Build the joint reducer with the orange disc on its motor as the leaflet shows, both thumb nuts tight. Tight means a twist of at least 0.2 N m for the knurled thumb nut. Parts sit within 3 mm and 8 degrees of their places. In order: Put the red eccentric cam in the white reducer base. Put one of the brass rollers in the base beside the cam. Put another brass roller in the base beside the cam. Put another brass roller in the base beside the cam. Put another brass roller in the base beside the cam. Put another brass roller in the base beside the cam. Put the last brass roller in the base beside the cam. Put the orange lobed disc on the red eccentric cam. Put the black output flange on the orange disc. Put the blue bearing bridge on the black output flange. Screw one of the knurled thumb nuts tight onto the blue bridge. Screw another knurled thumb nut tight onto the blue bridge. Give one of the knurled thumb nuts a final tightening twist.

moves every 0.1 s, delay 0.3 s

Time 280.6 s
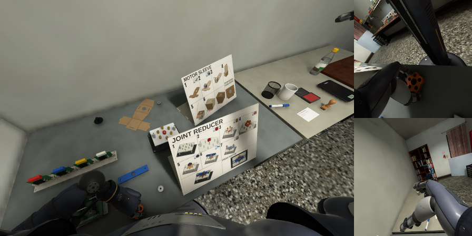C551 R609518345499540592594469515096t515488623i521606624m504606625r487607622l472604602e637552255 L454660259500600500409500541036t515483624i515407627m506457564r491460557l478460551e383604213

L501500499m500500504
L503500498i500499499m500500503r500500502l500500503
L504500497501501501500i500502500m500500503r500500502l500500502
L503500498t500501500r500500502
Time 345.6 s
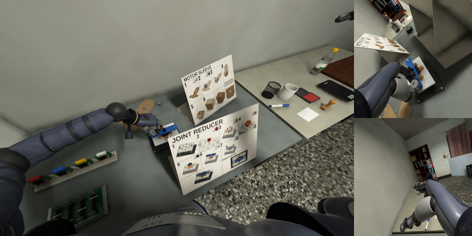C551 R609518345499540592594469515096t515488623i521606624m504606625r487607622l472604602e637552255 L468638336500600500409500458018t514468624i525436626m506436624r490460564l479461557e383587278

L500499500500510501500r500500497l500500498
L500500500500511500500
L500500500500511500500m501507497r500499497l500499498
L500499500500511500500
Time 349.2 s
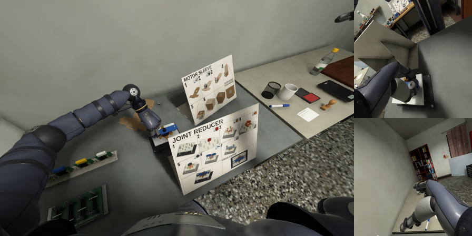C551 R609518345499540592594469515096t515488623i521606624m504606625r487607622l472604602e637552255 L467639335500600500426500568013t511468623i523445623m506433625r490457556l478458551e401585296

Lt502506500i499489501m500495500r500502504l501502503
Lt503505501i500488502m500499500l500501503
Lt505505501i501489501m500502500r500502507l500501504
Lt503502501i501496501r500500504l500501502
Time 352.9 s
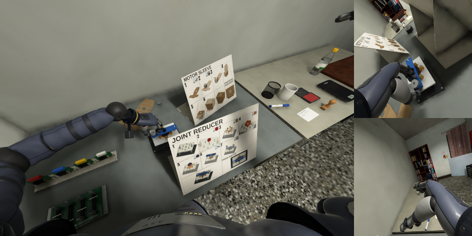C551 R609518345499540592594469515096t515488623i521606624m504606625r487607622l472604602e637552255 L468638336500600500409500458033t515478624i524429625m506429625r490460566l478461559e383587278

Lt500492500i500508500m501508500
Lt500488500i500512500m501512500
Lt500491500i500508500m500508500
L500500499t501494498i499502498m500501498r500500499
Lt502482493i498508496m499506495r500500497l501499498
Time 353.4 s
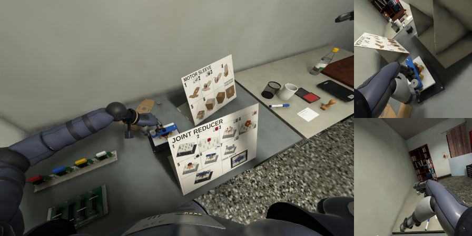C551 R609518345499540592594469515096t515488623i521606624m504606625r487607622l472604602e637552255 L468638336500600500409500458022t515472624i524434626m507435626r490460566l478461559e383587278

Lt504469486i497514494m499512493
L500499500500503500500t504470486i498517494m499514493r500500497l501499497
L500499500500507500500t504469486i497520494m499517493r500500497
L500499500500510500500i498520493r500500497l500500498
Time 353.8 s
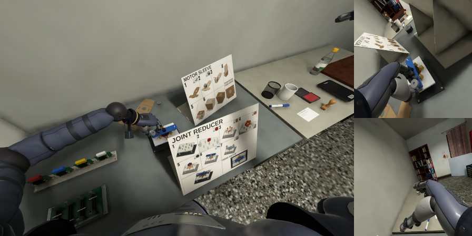C551 R609518345499540592594469515096t515488623i521606624m504606625r487607622l472604602e637552254 L468639336500600500409500458018t515468623i524434625m506436624r490460565l479461558e383587278

L500499500500511500500i497520493r500500497l500500498
L500499500500511500500r500500497l500500498
L500499500500511500500
L500499500500511500500t500468485m501514494r500499497l500499498
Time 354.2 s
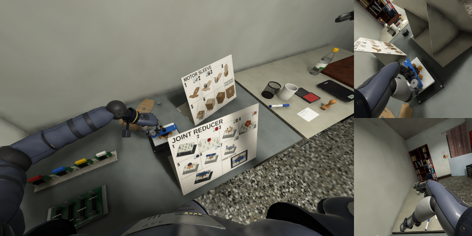C551 R609518345499540592594469515096t515488623i521606624m504606625r487607622l472604602e637552254 L468639336500600500405500468016t517467623i524435625m505438624r490460561l479460556e384587279

L500499499500511500500
L500499499500511500500
L500500499500512500500t497468485m500512494r500499499l500499498
L500500497500512500500
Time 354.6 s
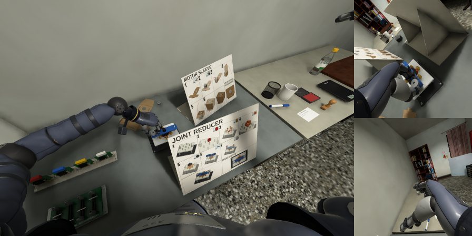C551 R609518345499540592594469515096t515488623i521606624m504606625r487607622l472604602e637552254 L468639336500600500401500484016t519468623i523434625m505439624r490460558l479459553e386587281

L500500497500511501500
L500500496500511501500i498522492r499499499
L500500496500512500500
L500500495499512500500
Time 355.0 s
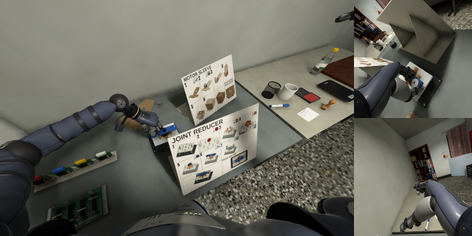C551 R609518345499540591594469515096t515488623i521606624m504606625r487607622l472604602e637552254 L468639337500600500400500501015t517467623i523433625m505440624r490459557l478458551e388587283

L499500495499512501500t498469485m501509495r500499499e505496507
L499500494500513501500
L498500493500513501500t500468485i498525491m500510496
L497500491499512501500t511473488i499523493m499511495
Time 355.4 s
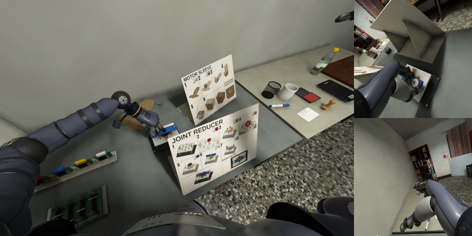C551 R609518345499540591594469515096t515488623i521606624m504606625r487607622l472604602e637552254 L468638337500600500401500517015t517467623i522433625m505442623r490458556l478458551e390587286

R497497496 L494500491499512501500
L492501492499512501500t513481492i499521493m500511495
L491504495499511502500t512490496i497517494m500511495
L490504495499511502500t511495500i497514496m500509497
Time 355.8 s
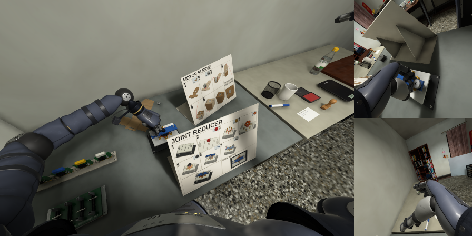C551 R609518345499541591594469515096t515488623i521606624m504606625r487607622l472604602e636552254 L468638336501600501406501534000t505450616i523438625m505444623r490457556l478458551e393586289

L490504494499512501500t511501503i497511497m500506498
L489504495499512502500t510505504i498509498m500504499
L489505495498511502500t510508504i498507498m501501499
L488505495498511502500t510510505i499506498m500500499
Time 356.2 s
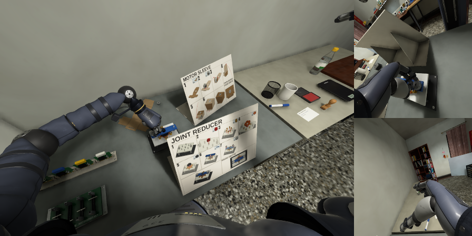C551 R608518345498540591594469515096t515488623i521606624m504606625r487607622l472604602e636553255 L468637336501600501413500549000t505448617i525439626m505444624r490457556l478458551e395586292

L488506495499511502500t510511505i499506498m501500499r500500501l500500501
L488506496499508502500t512511506i500504499m500501500r500501502l501501502
R497498499 L489506497499504503500t512512506m500501500r500501504l501501503
Lt513512506r500501504l501501503
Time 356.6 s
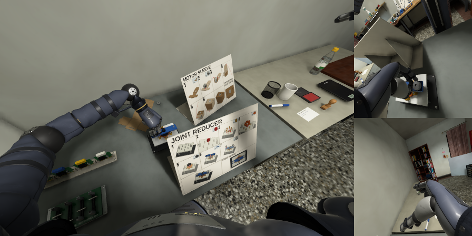C551 R608518345498540591594469515096t515488623i521606624m504606625r487607622l472604602e636553255 L468637336502600501423501564000t503451618i524439626m506442625r490457556l478458551e399585295

Li499503499r500501504l500501503
Lt513512505i499502499m500501499r500501503l500501503
R496499500 L492506500r500501503
L497506503t513513506m500501500l501501502
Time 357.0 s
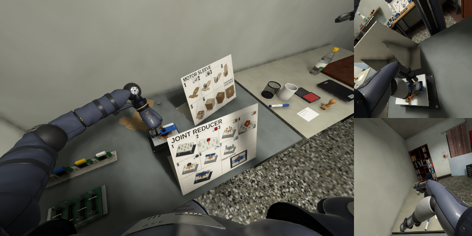C551 R609518345498540592594469515096t515488623i521606624m504606625r487607622l472604602e636552255 L468637336501600501427500568000t502452618i524440626m506441625r490458560l479459554e400585296

L499501504r500500502
L498494502t511509505i499504499m500502499
L496492501r500499498l500499499
L497495500i500504499m500502499
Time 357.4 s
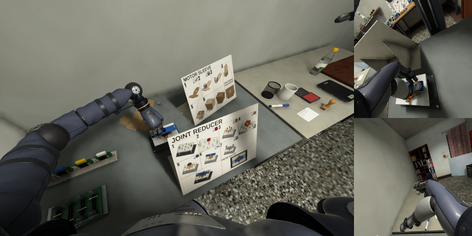C551 R609518345499540592594469515096t515488623i521606624m504606625r487607622l472604602e636552255 L470637336501600500427500568000t505453619i524439626m506441625r490460563l479461557e402585297

Lt501503501i501499500m500499501r500500502l500500502
R501500499 L501499500500500500500t500503501r500500502l500500502
hold
Lr500500502l500500501
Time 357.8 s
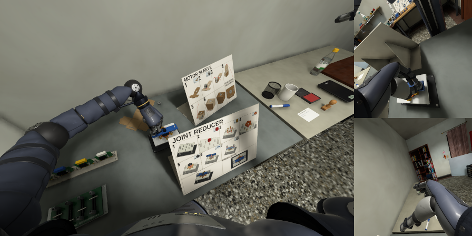C551 R609518345499540592594469515096t515488623i521606624m504606625r487607622l472604602e637552254 L469634336500600500427500568004t515462624i523443625m506443624r490459562l479460556e403584298

L499500500
Lt500506500i500495500m500494500
L498499498t500512500i500488500m500487500
L497499497
hold
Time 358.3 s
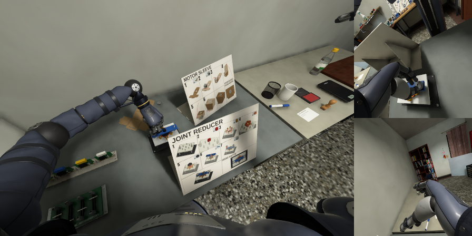C551 R609518345499540592594469515096t515488623i521606624m504606625r487607622l472604602e637551254 L469634337500600500427500568009t515465624i524441625m506442625r490459566l478461559e403584298

Lr500501500
hold
hold
hold
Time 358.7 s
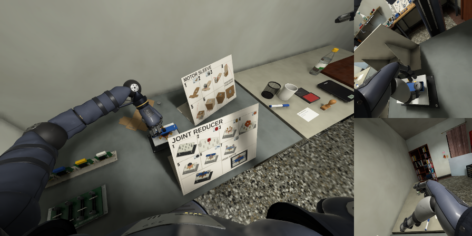C551 R609518345499540592594469515096t515488623i521606624m504606625r487607622l472604602e637551254 L468634336500600500427500568031t515476624i524430625m506429625r490459566l478461559e402584297

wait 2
L500502500500492500500
L500504500500484500500
L499505500500482499500
L499505500500482499500
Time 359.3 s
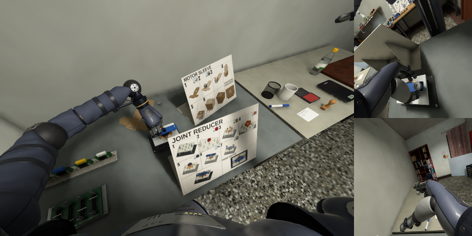C551 R609518345499540592594469515096t515488623i521606624m504606625r487607622l472604602e637551254 L469634336500600500426500567033t515477624i524429625m506429625r490460566l479461559e402584297

L499505500500482500500
L499505500500482500500
L500505500500482500500
L500504500500483500500
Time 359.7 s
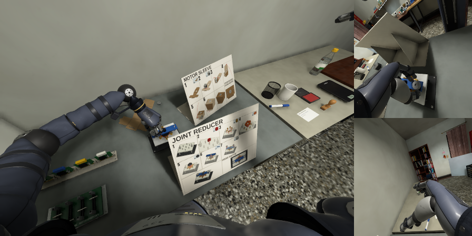C551 R609518345499540592594469515096t515488623i521606624m504606625r487607622l472604602e637551254 L468636336500600500410500544033t515477624i524429625m506429625r490460566l479461559e397586292

L499502500501490499500
hold
L500501500500500500500
hold
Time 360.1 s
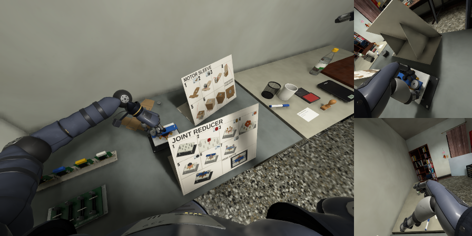C551 R609518345499540592594469515096t515488623i521606624m504606625r487607622l472604602e637551254 L468638336500600500402500519033t515477624i524429625m506429625r490460566l479461559e392588287

Lt500495500i500503500m500504500
Lt500488500i500511500m500512500
hold
Lt500495500i499507500m500505500
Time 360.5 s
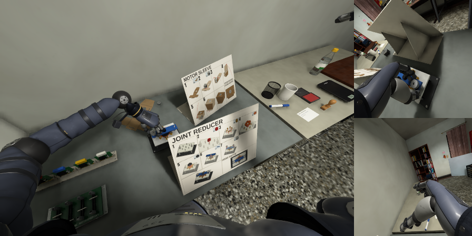C551 R609518345499540592594469515096t515488623i521606624m504606625r487607622l472604602e637551254 L468639336500600500402500519033t515477624i524429625m506429625r490460566l479461559e391588287

Lt501493498i499503499m500504498
Lt503479492i498509497m500510495r500499498l500500498
Lt504467485i497515494m499515492r500500497
L500500500500504500500t504465483i497517493m499517491l501499497
L500499500500508500500t504465483i497518493m499518491r500500497
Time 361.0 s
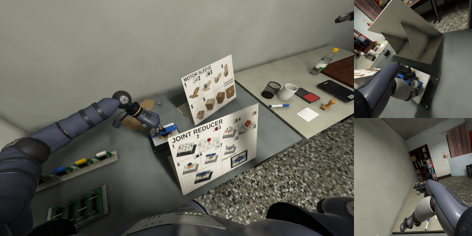C551 R609518345499540592594469515096t515488623i521606624m504606625r487607622l472604602e637551254 L468638336500600500402500519020t515471625i524436626m506436626r490460566l479461559e391588287

L501499500500510500500r500500497l501499498
L501499500500511500500i497519493r500500497l500500498e506496508
L501499499500511500500t502466484m501516492r500500497l500500498
L500499499500511500500t501466484r500500497l500500498
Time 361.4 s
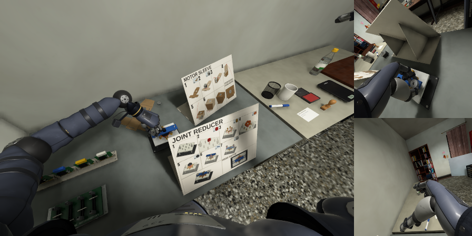C551 R609518345499540592594469515096t515488623i521606624m504606625r487607622l472604602e637551254 L468639336500600500403500525016t516467624i524435625m505437625r490460563l479460556e393588288

L499499498500511500500
L499499497500510501500t498466484r500499498l500499498
L498499496500510501500
L497499496500511500500
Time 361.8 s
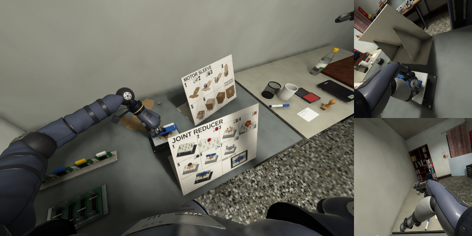C551 R609518345499540591594469515096t515488623i521606624m504606625r487607622l472604602e637551254 L468638336501600500408501540016t519468624i523435625m505438625r490460559l479460554e395587291

L496500495499511500500t498466484i498521492m500514493r499499499l500499499
L495500495499511501500
R498499499 L494499494499512501500
L494499494499511500500t497468485i497520493r500499499
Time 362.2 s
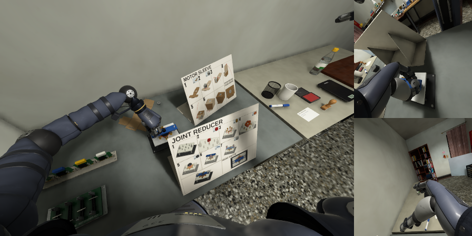C551 R609518345499540591594469515096t515488623i521606624m504606625r487607622l472604602e637551253 L468638336501600501415500553016t518467624i523434625m505439625r491459558l478459552e398586293

L495500496500507500500t497468484i497518493m502517492
hold
Li498516494m502520490r500499499
R500499498
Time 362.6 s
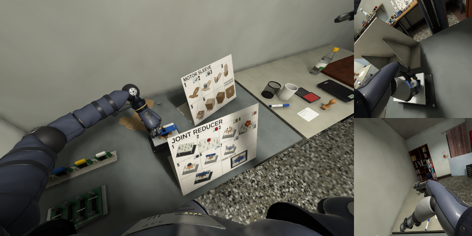C551 R609518345499540591594469515096t515488623i521606624m504606625r487607622l472604602e636552255 L467638335501600500425501566015t516467624i524436625m504436625r490458557l478458551e400586295

hold
Li497509497m497522490
L499500500t501475490i498505498m497517493
L503500501t501491498i500501500m499506498
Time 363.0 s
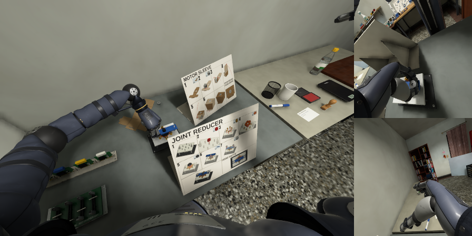C551 R609518345499540591594469515096t515488623i521606624m504606625r487607622l472604602e637552254 L467638335501600500426501568014t513467624i524441624m508434626r490457556l478458551e400586295

L507500503t502501500i501498500m501500500
R500500500 Lt501502500i501497500m501498500
L505500502t500502499i500496500m501496500
Lt499502499i500496500m501495500
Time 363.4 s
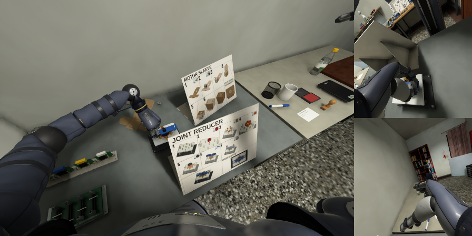C551 R609518345499540592594469515096t515488623i521606624m504606625r487607622l472604602e637551254 L467638335501600500426501568014t511467624i524443623m507433626r490457556l478458551e401586296

Lt500507500i500491501m500493500r500502504l501502503
Lt501507500i500489501m499497499r500501504l500501503
Li499492501m498500499r500502507l500501504
Lt501501500i499498501m499502500l500501502
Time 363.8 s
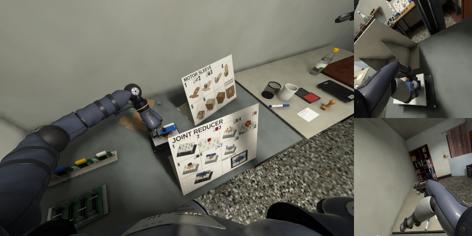C551 R609518345499540592594469515096t515488623i521606624m504606625r487607622l472604602e637551254 L468638336500600500427501568024t514473624i525437624m508430626r490457556l478458551e402586296

Lm499502500r500500504l501503504
L499500500500499500500r500500502l501501504
L499500500500492500500r500500502
R499500500 L499499500500485500500r500500502l500500502
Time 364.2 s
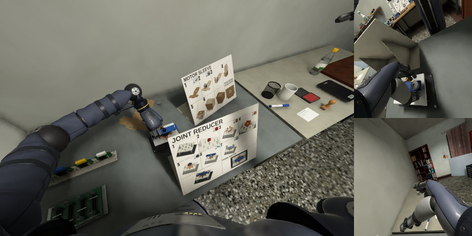C551 R609518345499540592594469515096t515488623i521606624m504606625r487607622l472604602e637551254 L469638336500600500426500568036t514479624i524428625m507428625r490460562l478459555e402586296

L499499500500482500500r500500502l500500501e486499491
L499500500500482500500
L499500500500482500500
L499500500500482500500
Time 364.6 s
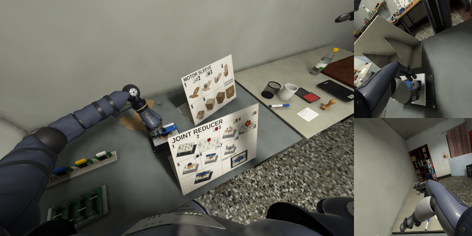C551 R609518345499540592594469515096t515488623i521606624m504606625r487607622l472604602e637552254 L468638336500600500419500559034t515478624i524429625m506429625r490459565l479461559e400587294

L500500501500482500500
L500500500500483500500
L499500500500490500500
hold
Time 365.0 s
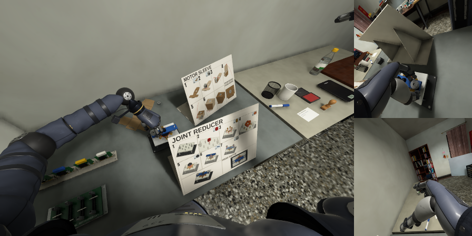C551 R609518345499540592594469515096t515488623i521606624m504606625r487607622l472604602e637552255 L468638336500600500406500534034t515478624i524429625m506429625r490459566l479461560e394587290

R501500500
hold
hold
Lt500497500i500505500m500504500
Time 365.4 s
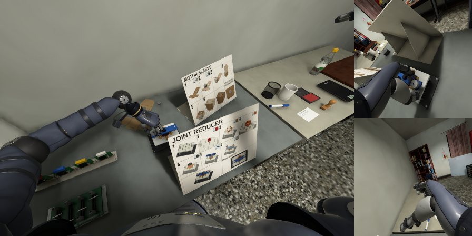C551 R609518345499540592594469515096t515488623i521606624m504606625r487607622l472604602e637552255 L468638336500600500402500518034t515478624i524429625m506429625r490459566l479461560e391587287

Lt500489500i500512500m500512500
hold
Lt500491500i500501499m500505500
Lt501496499i499504498m500502498r500500499
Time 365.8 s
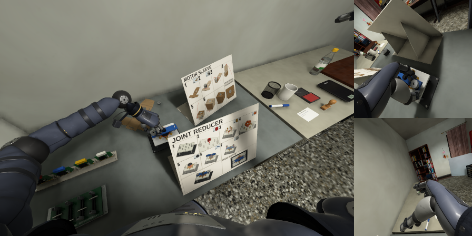C551 R609518345499540592594469515096t515488623i521606624m504606625r487607622l472604602e637552254 L468638336500600500402500519032t515477624i524430626m506429625r490459566l479461560e391587287

Lt502482493i498511496m499508495r500500497l500500498
Lt504470487i497519494m499516492l501500497
Lt504468485i497520493m499517492r500500497
Lt504467485i496522492m499518492r500500497l501499497
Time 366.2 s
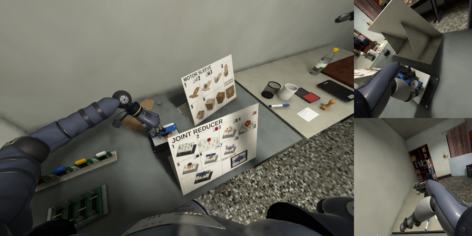C551 R609518345499540592594469515096t515488623i521606624m504606625r487607622l472604602e637551254 L468638336500600500402500519020t515470625i524435625m506436626r490459566l479461560e391587287

L500500500500504500500r500500497
L500500500500509500500r500500497l500500498
L500500501500511500500r500500497l500500498
L500500501500510500500
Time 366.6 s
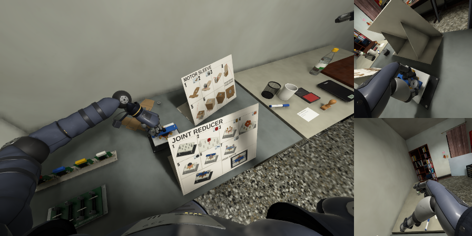C551 R609518345499540592594469515096t515488623i521606624m504606625r487607622l472604602e637551254 L468638336500600500402500519016t515468624i525437626m505438625r490459562l479460556e391587287

L500500500500510500500t502467485r500499497l500499498
L499500500500511500500
L499500499500511500500
L499500498501510500500t499468485r499499499l500499499
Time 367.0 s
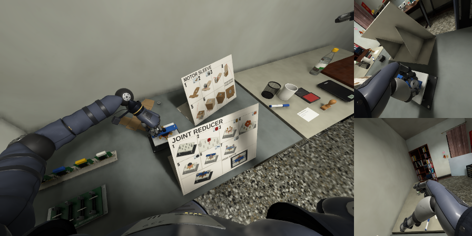C551 R609518345499540592594469515096t515488623i521606624m504606625r487607622l472604602e637551254 L468638336500600499406500534015t517468624i525437626m504439624r490460559l479460553e394587289

L498500498500510500500
L497500497500511500500
L497500497500511501500t497469485r500499499l500499499
L496500496499511501500
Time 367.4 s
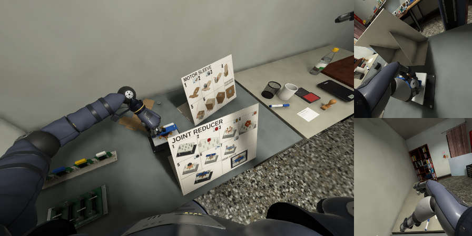C551 R609518345499540591594469515096t515488623i521606624m504606625r487607622l472604602e637551254 L468638336500600500412500548014t519467624i525437626m503439624r490458557l478459552e396587291

L495500495499511501500
R497498498 L494500495500511501500t496470486i495523491m503515493e503495505
R497498498
L494500495499503501500
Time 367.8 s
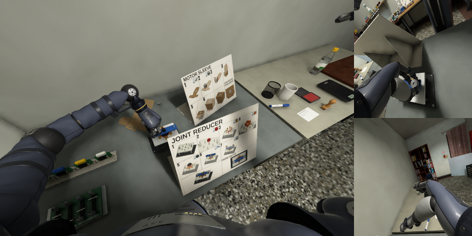C551 R609518345499540591594469515096t515488623i521606624m504606625r487607622l472604602e637551253 L467638336500600500421500561014t518467623i525436626m502439624r490457556l478458551e399587294

Lt496470486i498522491
hold
Re501495495 L496500498t497477491i500516495m500514494
L499500499t499492498i500505499m500505499
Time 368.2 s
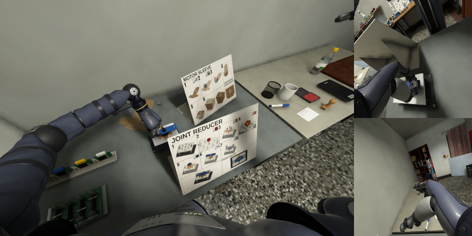C551 R609518345499540592594469515096t515488623i521606624m504606625r487607622l472604602e636553255 L467638335500600500426500567016t515468623i521437626m505436626r490457556l478458551e400585296

R498499498 L502500500t500501500i499499500m500499500
L502500500t500502500i498497500m500498500
Lt499502500i499496500m500496500
R501500500 Lt499503500i499496500m500496500
